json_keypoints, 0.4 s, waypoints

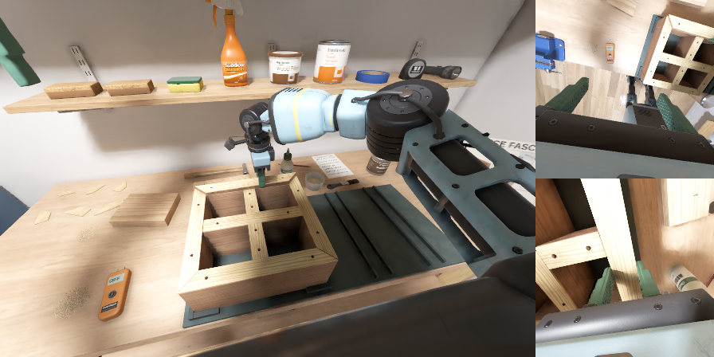R 564 -86 174, 0 -2 -100, 100 0 0, 37. L 391 269 524, 0 0 -100, 0 -100 0, 110. Base. Head -12 40. Camera 109 -17 563, 75 -15 -64, -20 -98 0
{"right": {"points": [564.0, -83.2, 293.8, 535.6, -85.7, 173.9, 592.4, -86.0, 173.9]}, "left": {"points": [390.8, 268.8, 644.1, 391.1, 203.8, 524.1, 391.1, 333.8, 524.1]}, "base": [0.0, 0.0, 0.000], "head": [-0.202, 0.700]}

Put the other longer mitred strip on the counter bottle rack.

{"right": {"points": [564.9, -83.2, 285.6, 541.6, -85.4, 165.6, 588.4, -85.6, 165.6]}, "left": {"points": [390.7, 268.6, 644.0, 390.9, 203.7, 524.0, 390.9, 333.7, 524.0]}, "base": [-0.1, -0.2, 0.000]}
